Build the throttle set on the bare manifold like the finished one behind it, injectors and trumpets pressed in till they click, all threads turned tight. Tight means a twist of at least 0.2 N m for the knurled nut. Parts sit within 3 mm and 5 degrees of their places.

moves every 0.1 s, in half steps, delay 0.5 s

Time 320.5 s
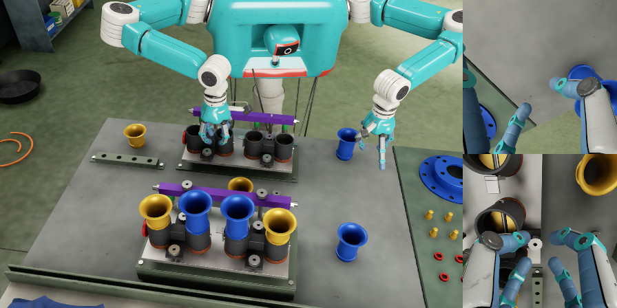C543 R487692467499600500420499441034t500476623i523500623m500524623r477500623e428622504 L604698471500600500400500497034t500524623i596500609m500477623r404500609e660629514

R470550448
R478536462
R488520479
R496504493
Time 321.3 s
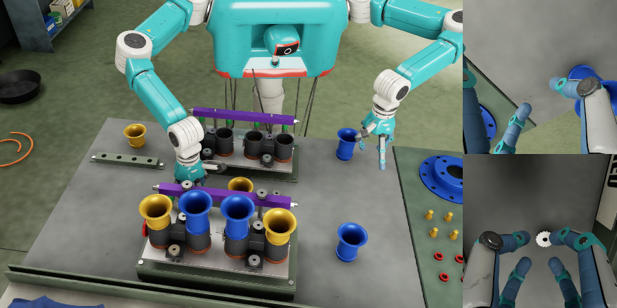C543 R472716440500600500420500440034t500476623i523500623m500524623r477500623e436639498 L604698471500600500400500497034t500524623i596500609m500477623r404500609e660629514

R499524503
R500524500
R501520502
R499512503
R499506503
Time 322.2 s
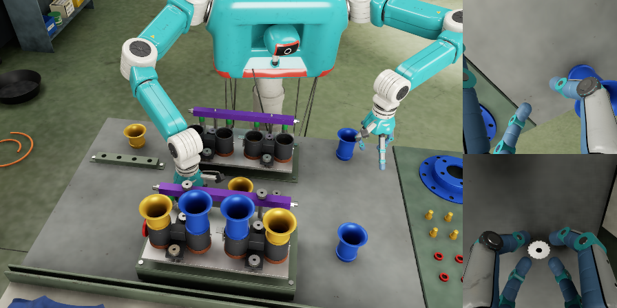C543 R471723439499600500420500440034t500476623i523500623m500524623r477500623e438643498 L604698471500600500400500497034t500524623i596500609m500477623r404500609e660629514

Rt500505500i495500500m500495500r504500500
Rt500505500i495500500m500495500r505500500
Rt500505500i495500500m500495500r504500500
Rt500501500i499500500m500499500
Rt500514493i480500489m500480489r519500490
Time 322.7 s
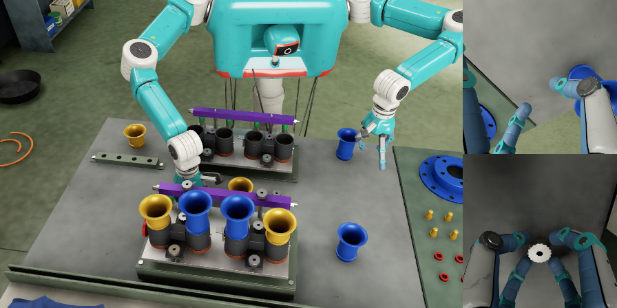C543 R471724439499600500420499440031t500478623i522500623m500522623r478500623e438643498 L604698471500600500400500497034t500524623i596500609m500477623r404500609e660629514

Rt500524483i466500474m500466475r533500476
Rt500525483i465500473m500466474r533500475
Rt500523485i468500477m500468477r531500478
Rt500523484i467500475m500467475r532500476
Rt500524483i466500473m500465473r533500474
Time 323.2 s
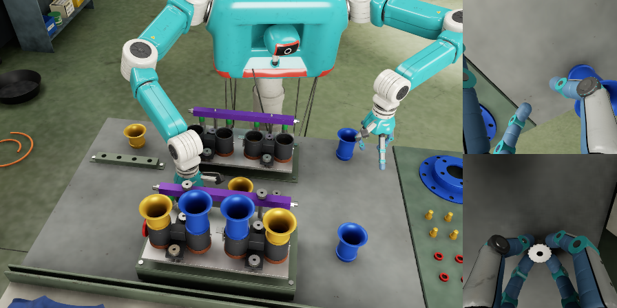C543 R471723439499600500420499440023t500482624i518500624m500518624r482500624e438643498 L604698471500600500400500497034t500524623i596500609m500477623r404500609e660629514

Rt500525483i465500473r534500474
R501494502t500525482i464500471m500464471r535500473
R502478503t500526482i463500470m500463470r535500472
R505460509
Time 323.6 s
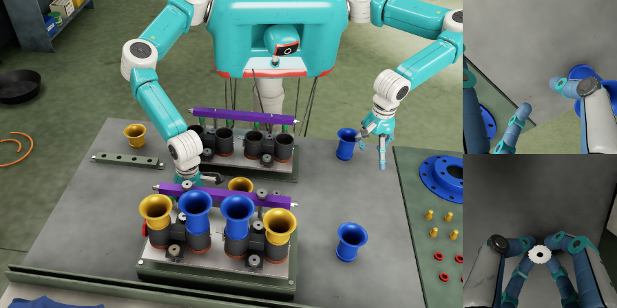C543 R471724439499600500420499440019t500484622i516500622m500517622r483500622e438643498 L604698471500600500400500497034t500524623i596500609m500477623r404500609e660629514

R519446524
R536438542
R551434556e487448505
R559434563e493450504
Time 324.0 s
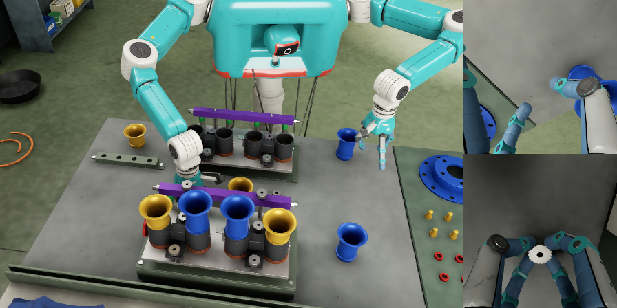C543 R471722440499600500420499440019t500484622i516500622m500517622r484500622e437643498 L604698471500600500400500497034t500524623i596500609m500477623r404500609e660629514

R563434568
R563434568
R563436568
R565440568
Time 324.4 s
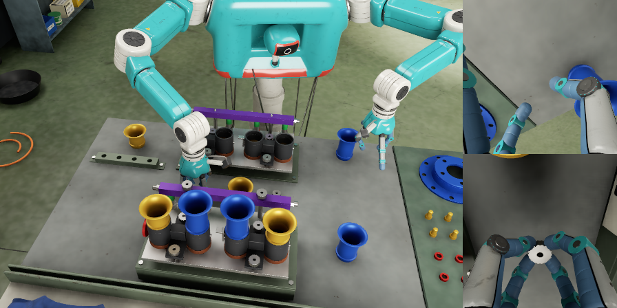C543 R478710447499600500420499440019t500484622i516500622m500517622r483500622e434633499 L604698471500600500400500497034t500524623i596500609m500477623r404500609e660629514

R567448572
R570458573
R573472578
R576484579
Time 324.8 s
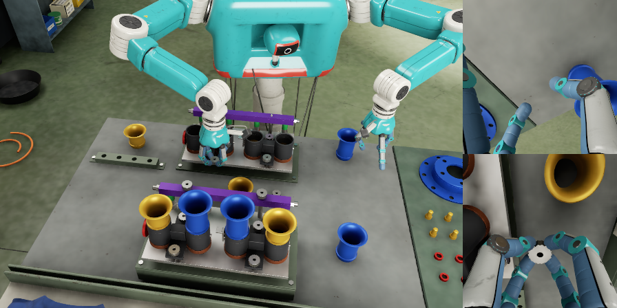C543 R492696462499600499420499440019t500484622i516500622m500517622r483500622e434624500 L604698471500600500400500497034t500524623i596500609m500477623r404500609e660629514

R577492580e559484482
R574498580
R569500575
R565500568
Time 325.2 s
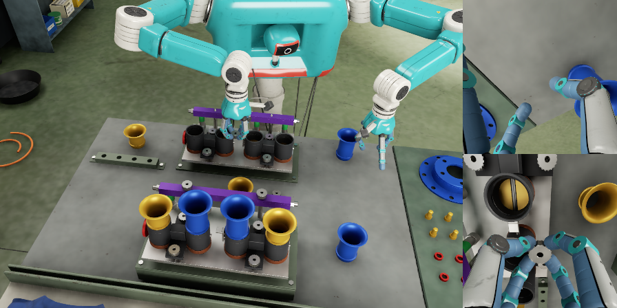C543 R508687478499600500420499440019t500484622i516500622m500517622r483500622e440619498 L604698471500600500400500497034t500524623i596500609m500477623r404500609e660629514

R553500555502500499500
R537500539
R518500522
hold
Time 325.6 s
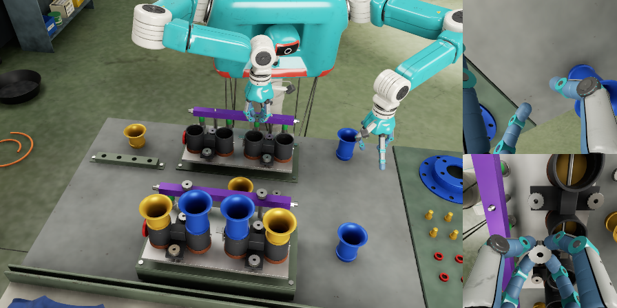C543 R524687495499600500420499440019t500484622i516500622m500517622r483500622e454616494 L604698471500600500400500497034t500524623i596500609m500477623r404500609e660629514

hold
hold
R500498500
R503504501
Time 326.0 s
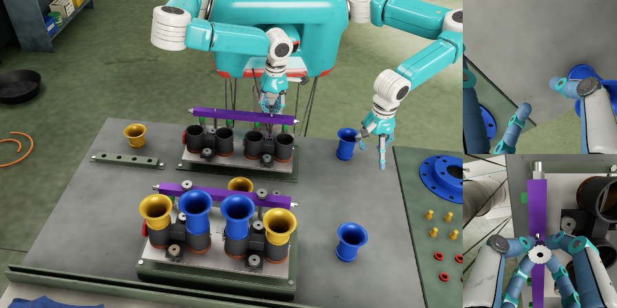C543 R532687503499600500420500441019t500484622i516500622m500517622r483500622e463616493 L604698471500600500400500497034t500524623i596500609m500477623r404500609e660629514

R503508501
R501508502
R501508502
R501508502
R500508500
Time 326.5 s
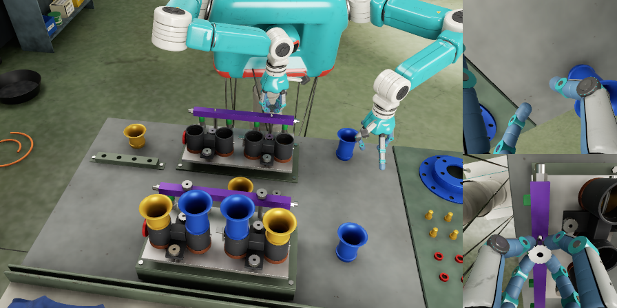C543 R532688503500600500420500440019t500484622i516500622m500517622r483500622e464617493 L604698471500600500400500497034t500524623i596500609m500477623r404500609e660629514

R498504501
hold
hold
Ri464501471r535501472
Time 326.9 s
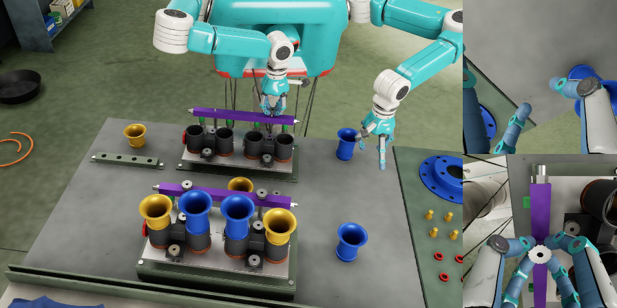C543 R533690503500600500420500440019t500484622i516500622m500517622r483500622e464618492 L604698471500600500400500497034t500524623i596500609m500477623r404500609e660629514

Rt500520488i471501480m500470479r529501481
Rt500507497i489500495m500488495r511500495
Rt500499500i501500500m500501500r499500500
Rt500498500i502500500m500502500r498500500
Rt500497500i503500500m500503500r498500500
Rr498500500
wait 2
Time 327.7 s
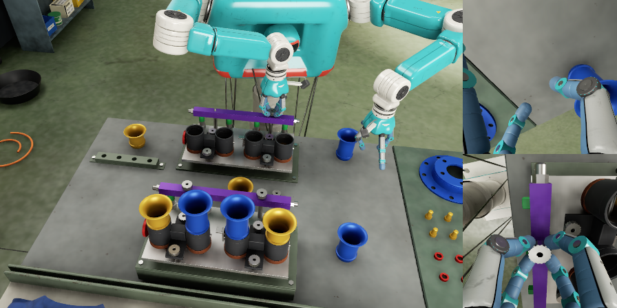C543 R533691503500600500420500440024t500482623i518500623m500519623r481500623e464619492 L604698471500600500400500497034t500524623i596500609m500477623r404500609e660629514

R497498502i502500500m500501500
R477498504t500499500i502500500
R460496503499500498500t500498500i502500500m500502500r499500500
R480496482i501500500
R510498462t500505498m500501500
R540498465t500510497
